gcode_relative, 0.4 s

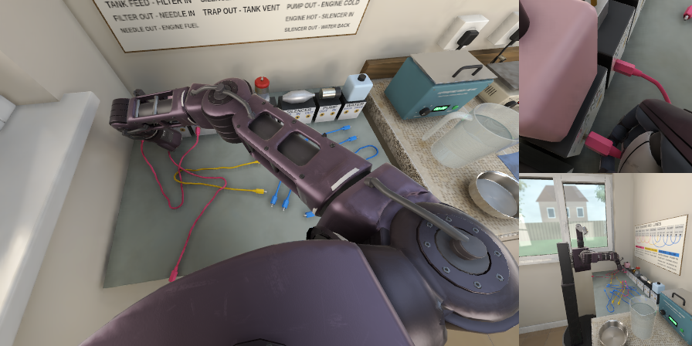R 575 136 25, 50 38 -77, -21 -81 -54, 0, tips 12 36 89, 16 45 91, 5 38 52, -9 36 47, -18 35 42. Base. Head -19 62. Camera 110 -20 519, 44 -16 -88, -33 -94 0

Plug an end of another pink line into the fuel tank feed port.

G91 G1 X0.8 Y1.7 Z-3.6
M100 (thumb) 0.2 1.7 -0.4
M100 (index) -0.1 -1.3 0.0
